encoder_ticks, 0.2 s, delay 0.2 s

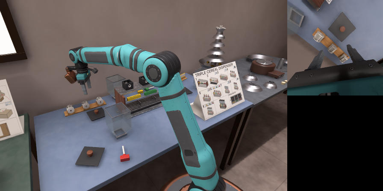R joints -7 22 77 -2 83 -35, 869 92 165, -3 -3 -100, -68 73 -1, 74. Base. Camera -47 526 668, 60 -62 -50, -72 -69 -1
1969,2302,2918,2027,2989,1644,74,0,0,2048

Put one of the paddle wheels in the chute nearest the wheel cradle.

1912,2406,2821,2019,2984,1427,74,0,0,2048
